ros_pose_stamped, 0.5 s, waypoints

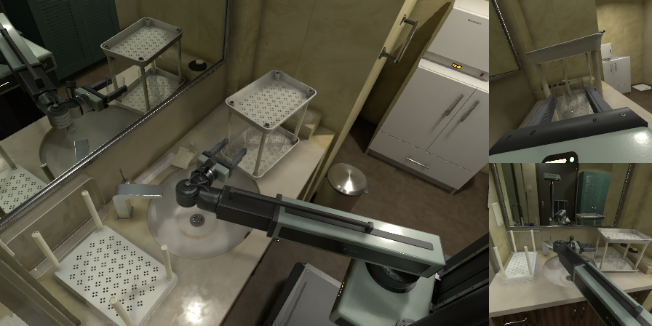R 668 -50 1011, -2 -100 -6, -100 2 0, 67. Camera 331 621 1791, 26 -61 -75, -85 -51 12
pose: {position: {x: 0.6678, y: -0.0502, z: 1.0113}, orientation: {x: 0.511, y: -0.518, z: 0.481, w: 0.490}}
gripper: {position: 0.0666}

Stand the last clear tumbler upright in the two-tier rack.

pose: {position: {x: 0.6678, y: -0.0499, z: 0.9415}, orientation: {x: 0.507, y: -0.514, z: 0.484, w: 0.494}}
gripper: {position: 0.0604}
